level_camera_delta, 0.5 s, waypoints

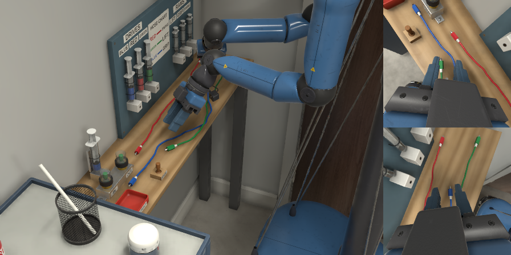R 54 858 1577, -7 78 63, 99 0 11, 32. L -65 887 1236, -57 79 -25, -40 0 92, 32. Base. Camera 976, 0 59 81, 100 1 0

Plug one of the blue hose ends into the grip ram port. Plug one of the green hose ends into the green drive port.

R499555491500515500500 L513528497500477500500 B500500500
